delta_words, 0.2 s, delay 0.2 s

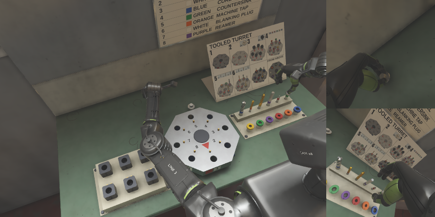R 443 729 669, 0 100 0, -35 0 94, 48, tips 15 15 124, 24 78 125, 6 78 125, -10 40 66, -22 39 59. L -130 895 773, 0 100 0, 34 0 -94, 10, tips 15 -35 124, 24 -59 125, 6 -60 125, -10 -40 64, -21 -39 57. Base. Camera 929, -7 78 63, 100 10 0

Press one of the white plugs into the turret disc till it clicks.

Rt500500500i500500500m500500500r500500500l501500500 L right 3 up 26 near 6 close 10t502488496i499506498m500507497r500500496l501499497 B500500500
